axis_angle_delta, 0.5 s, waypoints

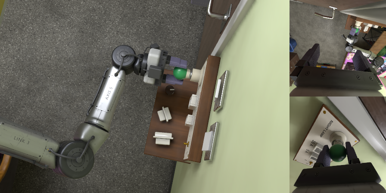R 606 19 202, 100 0 -1, 1 79 61, 44. L 607 165 511, 0 0 -100, 0 -100 0, 94. Camera 570 -274 1393, -4 17 -99, 98 21 -1

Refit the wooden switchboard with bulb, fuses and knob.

right position: 0.0 0.0 0.0; rotation: 1.00 0.01 -0.02 62.0; gripper: 4.1
left position: 0.0 0.0 0.0
